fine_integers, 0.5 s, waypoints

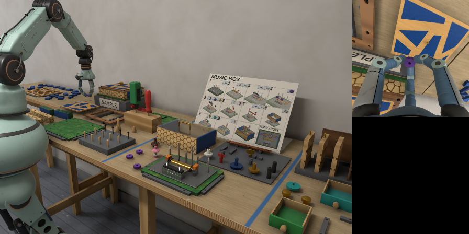R 528 239 96, 1 0 -100, 17 99 0, 19, tips 0 -19 146, 14 8 146, -15 8 146. Base. Camera -428 -1160 466, 76 58 -30, 61 -79 1
52792,23886,9550,2652,31232,-21,1903,0,-1925,14631,1423,773,14588,-1492,835,14624,0,0,0

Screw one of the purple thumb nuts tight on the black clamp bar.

48163,11897,9590,2330,31333,-132,462,0,-654,14051,-19,18,13773,-92,-165,13724,1,-17,0
